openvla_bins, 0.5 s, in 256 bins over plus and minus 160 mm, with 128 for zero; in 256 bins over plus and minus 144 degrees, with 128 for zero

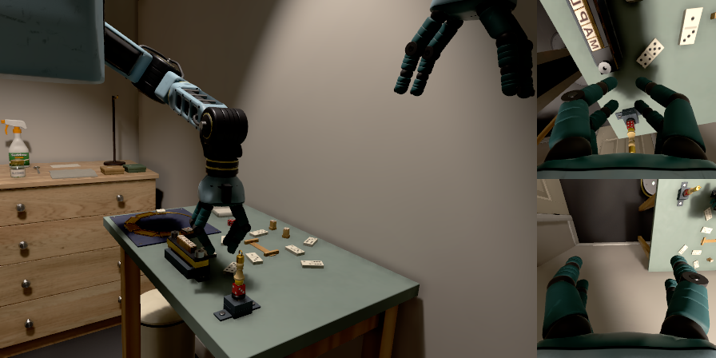R 231 -114 447, -6 98 20, -58 -20 79, 112, tips 19 -66 131, 19 66 131, -19 66 131, -19 -66 131. L -94 122 699, -6 98 19, 94 -1 34, 23, tips 19 19 131, 19 -20 131, -19 -19 131, -19 20 131. Base. Camera 343, 6 -98 -20

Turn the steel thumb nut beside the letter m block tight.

128 128 128 128 128 128 255 128 128 128 128 128 128 128 128 128 128 128 128 116 125 141 131 83 119 52 128 128 128 128 128 128 128 128 128 128 128 128 128 128 128
